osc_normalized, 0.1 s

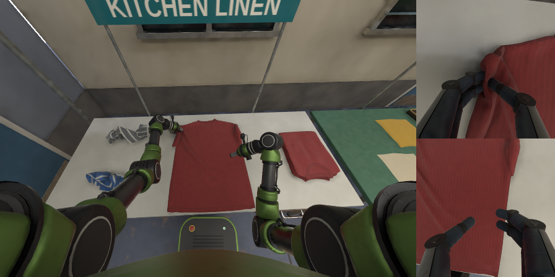R 474 -170 952, 33 9 -94, 26 -96 0, 36, tips 0 -27 145, 12 26 146, -12 26 146. L 744 234 810, 40 2 -92, 5 -100 0, 0, tips 0 11 144, 12 -7 147, -12 -6 147. Base. Head 0 55. Camera 106 0 1632, 57 0 -82, 0 -100 0

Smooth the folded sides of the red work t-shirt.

[0.000, 0.000, 0.000, 0.000, 0.000, 0.000, 0.43, 0.000, 0.000, 0.000, 0.000, 0.000, 0.000, 0.000, 0.000, 0.000, -0.006, 0.034, -0.005, 0.000, 0.000, 0.016, 1.00, 0.000, 0.000, 0.000, 0.000, 0.000, 0.000, 0.000, 0.000, 0.000, -0.009, 0.016, -0.015, 0.000, 0.000]
